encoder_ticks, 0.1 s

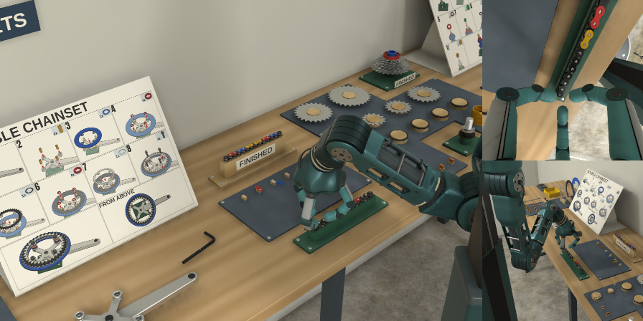R joints -87 1 123 -30 -95 -140, 153 320 46, 0 0 -100, -80 -60 0, 23, tips 0 -20 137, 17 10 137, -17 10 137. Torso joints 732. Base. Camera -808 364 843, 82 9 -56, 9 -100 -3
1062,2062,3446,1710,967,450,23,0,-20,137,17,10,137,-17,10,137,732,0,0,2048

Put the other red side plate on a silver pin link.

1064,2065,3439,1706,966,458,23,0,-20,137,17,10,137,-17,10,137,732,0,0,2048
